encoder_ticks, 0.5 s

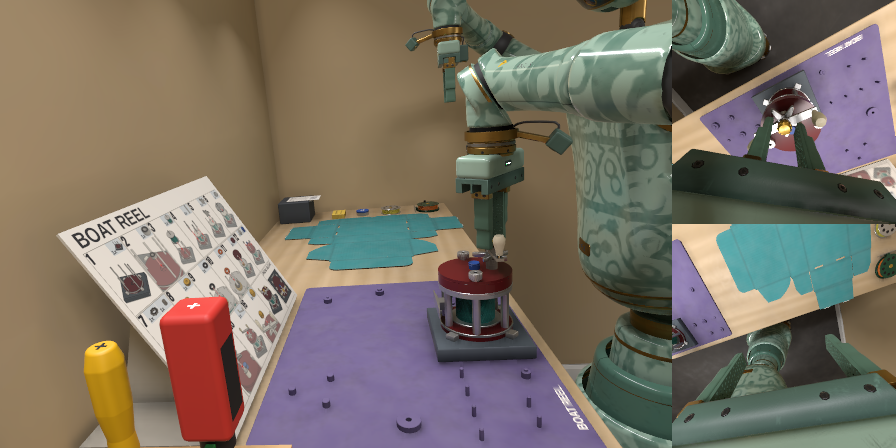R joints 143 52 -97 112 -104 133 -166, 391 -237 371, 0 0 -100, 0 -100 0, 110. L joints 106 68 -90 136 132 -112 -109, 364 265 166, 1 0 -100, 56 83 0, 30. Torso joints 267. Base. Camera 446 907 358, 21 -95 -24, -98 -19 -10
3681,2642,945,3322,868,3557,161,110,3259,2827,1025,3599,3548,771,806,30,267,0,0,2048

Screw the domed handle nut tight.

3680,2642,945,3322,868,3556,161,110,3344,2822,932,3597,3539,814,1530,30,268,0,0,2048
